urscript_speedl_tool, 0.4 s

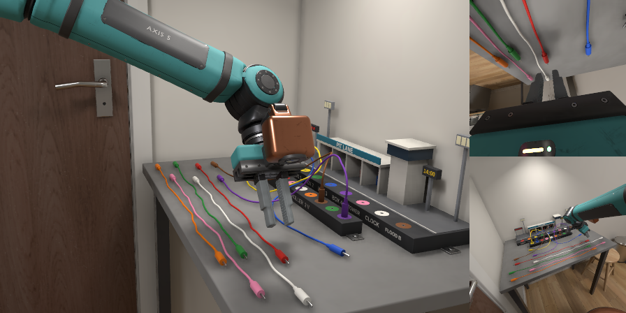R 74 278 685, 18 80 -57, 95 0 30, 19. Camera 342, 0 25 97, 100 -1 0

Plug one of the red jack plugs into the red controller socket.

speedl(in_tool([0.001, -0.001, 0.004, 0.00, 0.00, 0.00]), a=5)
rq_move(210)
